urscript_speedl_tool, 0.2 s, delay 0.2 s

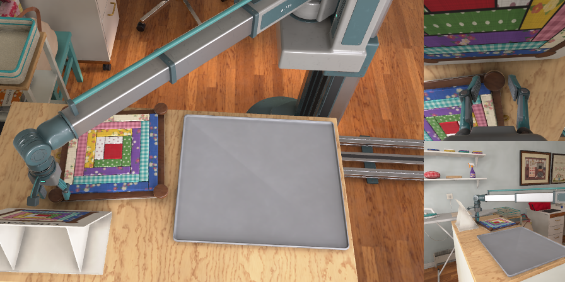R -419 1180 562, -1 100 -9, -100 0 4, 56. Camera 1220, 2 84 54, 100 -3 0

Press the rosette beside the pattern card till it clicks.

speedl(in_tool([0.021, 0.001, -0.037, 0.00, 0.00, 0.00]), a=5)
rq_move(106)
